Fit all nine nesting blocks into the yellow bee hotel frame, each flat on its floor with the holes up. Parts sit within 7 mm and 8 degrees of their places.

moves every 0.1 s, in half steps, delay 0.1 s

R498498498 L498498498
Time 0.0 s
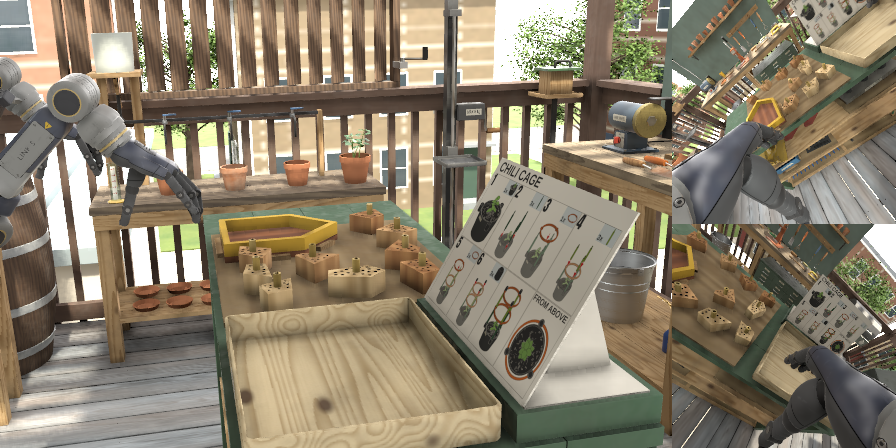C515 R424576547500600500598500520096t515488623i521606624m504606625r487607622l472604602e345577549 L354573633500600500402500480096t515512623i521394624m504394625r487393622l472396602e286581652

hold
Li501500500r500511501l500502501
Li502500500m501500500r500542494l502524507
Li502500500m502500500r502563467l506554496
Lr503549448l507560468
Ll505536455
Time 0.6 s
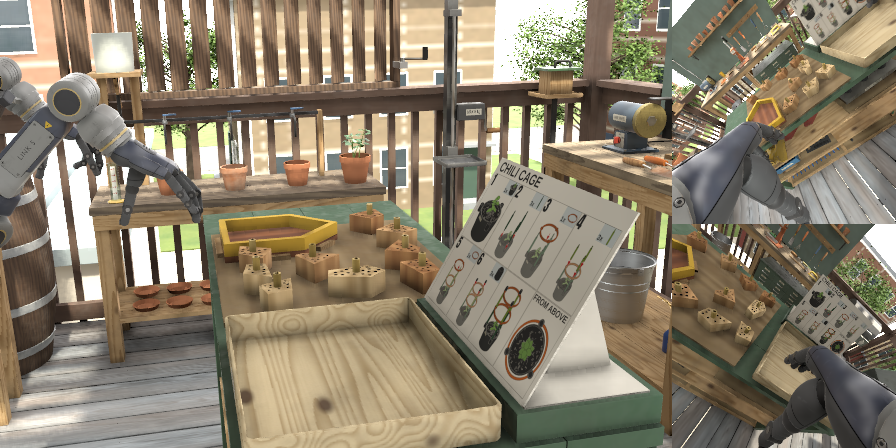C515 R424576547500600500598501520096t515488623i521606624m504606625r487607622l472604602e345577549 L354573634500600500402500480096t515512623i523395624m505394625r488440612l475426609e286581652

Ll501509466
Ll500499485
Lr500499495
Ll500499497 B502502499
B508507496
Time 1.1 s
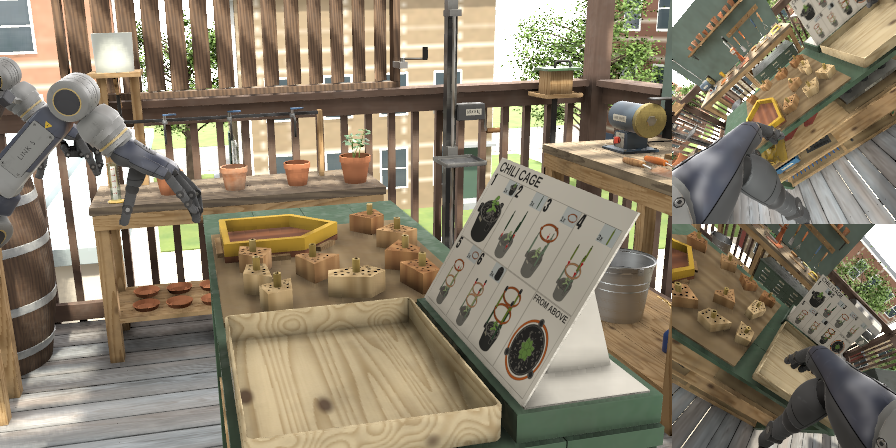C515 R424576547500600500598501520096t515488623i521606624m504606625r487607622l472604602e345577549 L354573634500600500402500480096t515512623i523394624m506394625r490461569l479461561e286581652

R500500498 L500500498 B516514491
B524521487
B531528484
B537533481
B542537478
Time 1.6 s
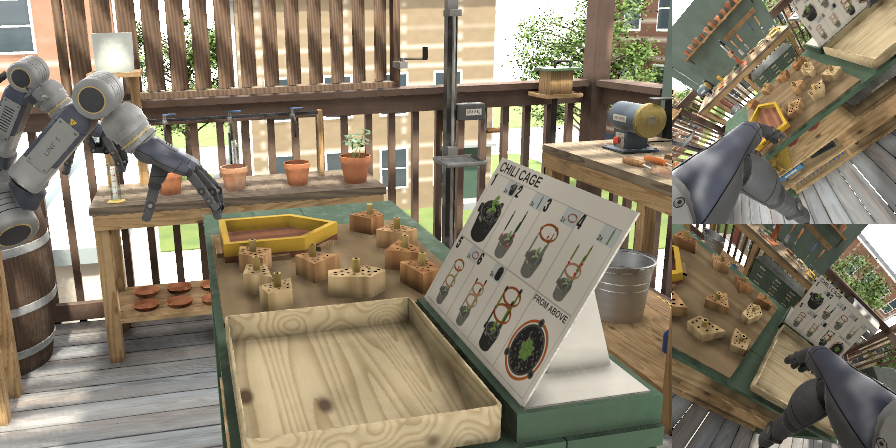C515 R432576552500600500599500517096t515488623i521606624m504606625r487607622l472604602e353577557 L366572641500600500401500483096t515512623i523394624m506394625r490460566l478460559e298581663

B546540476
B549542475
B550543474
B549543474
B548541475
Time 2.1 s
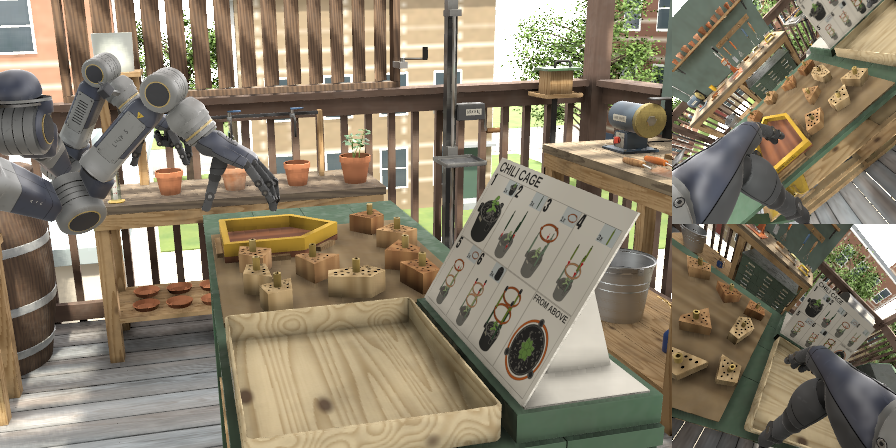C515 R458576567499600500600501506096t515488623i521606624m504606625r487607622l472604602e377577578 L401573663500600500400500494096t515512623i523394624m506394625r490460566l478460559e332581688

B545539477
B541536479
B535531481
B529526484
B523520488
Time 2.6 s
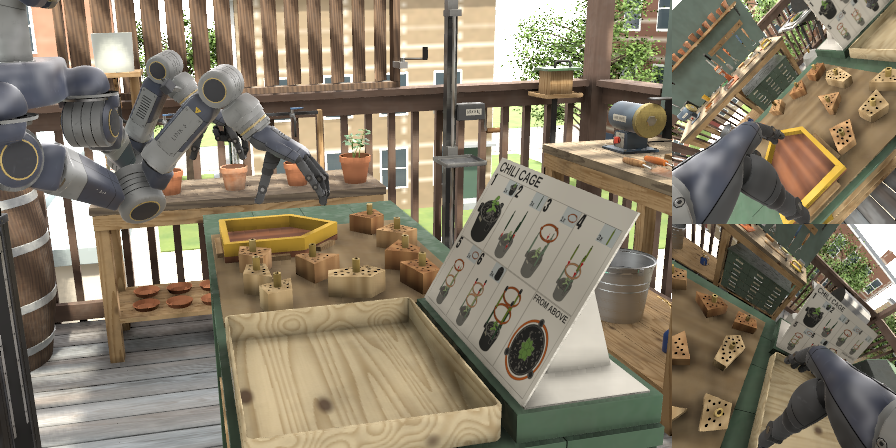C515 R479577577499600499600501498096t515488623i521606624m504606625r487607622l472604602e400577595 L430573677500600500400500502096t515512623i523394624m506394625r490460566l478460559e365581709

B515513492
B507506496
hold
hold
hold
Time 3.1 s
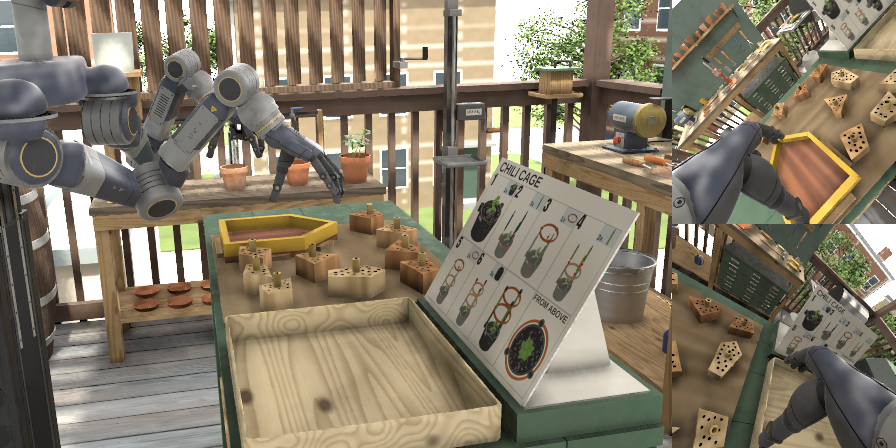C515 R484576579500600500600500496096t515488623i521606624m504606625r487607622l472604602e407577600 L437573680500600500400500504096t515512623i523394624m506394625r490460566l478460559e375581714

hold
hold
hold
hold
hold
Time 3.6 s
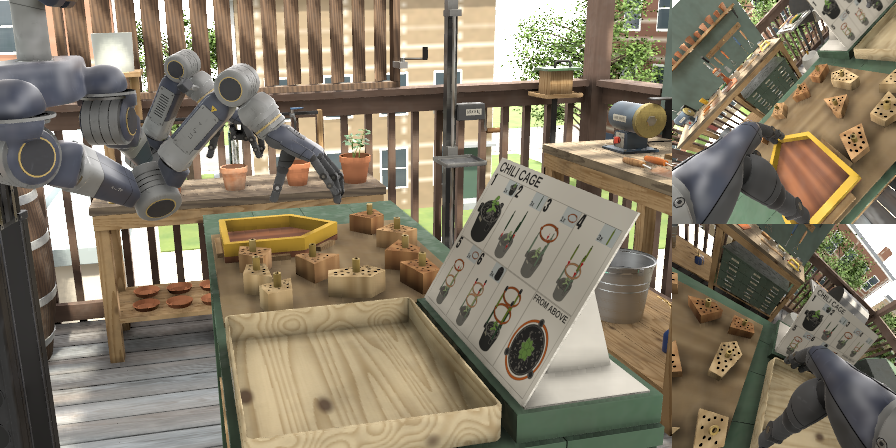C515 R484577579499600500600501496096t515488623i521606624m504606625r487607622l472604602e407577600 L438573680500600500400500504096t515512623i523394624m506394625r490460566l478460559e375581714

R490498487 L508502497t500495501i500509501m500506500
R483500476 L522508499500496500500t500488501i500515501m500512500
R473500461 L540514501500494500500t500488501i500513500m500512500
R464500446 L557520502502492498500t500487500i501511500m500512500
R454500431e507502493 L571526502502490498500t500488500i501512500m500512500
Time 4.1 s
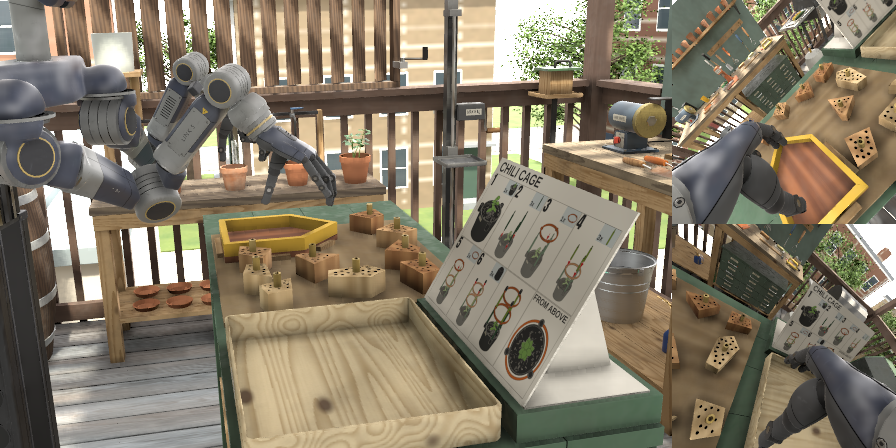C515 R480576573500600500600500496096t515488623i521606624m504606625r487607622l472604602e408578599 L444575680500600500400500501077t515500624i523410625m506406625r490460566l478460559e377581714

R448500419e505480507 L581530503500488498500t500488500i500512500m500512500
R446498416e503454522 L587532502500488498500t500488500i500512500m500512500
R444498418e505438524 L587532502502488496500t500489500i500512500m500512500
R444498418e510428519 L585532504502488496500t500490500i500510500m500512500e538494494
R447500424e517424512 L563526503502490496500t500491500m500505500e522490499
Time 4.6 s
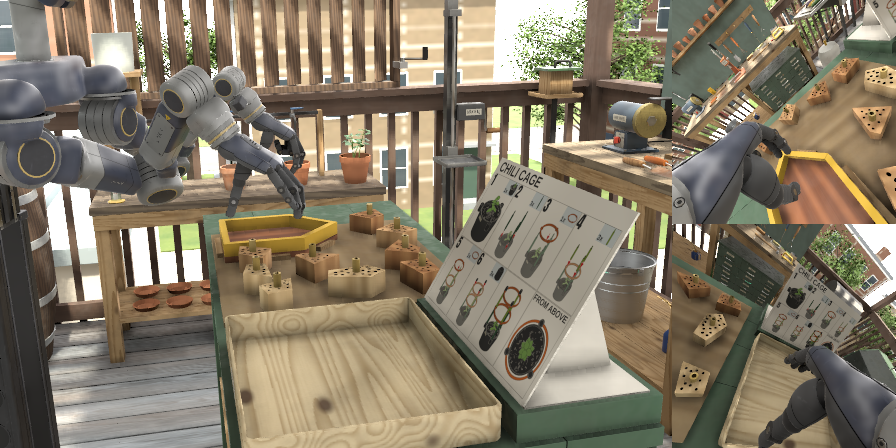C515 R466576551500600500600500496096t515488623i521606624m504606625r487607622l472604602e409570602 L467584682501600500400501490039t515481624i524430625m506426625r490460566l478460559e388582712

R466500452e513452505 L528512501t500497500m500505500e508492503
Re504484502 Lt500497500
Li500502500m500502500
Lt500493499i500504499m500503499r500500498l501500499
Lt500498500i500501500m500501500r499500500l501500500
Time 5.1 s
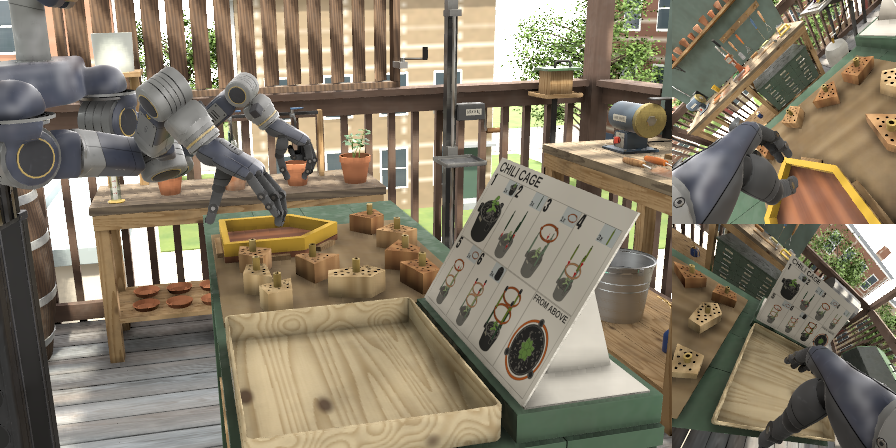C515 R461576543500600500600500496096t515488623i521606624m504606625r487607622l472604602e411559603 L474587682502600501401502487026t515475624i524435625m506433625r490460566l478460559e391580713

Li500498500r500500501
R497500494 L498496496r500500501
R497498494 L495496494
hold
hold
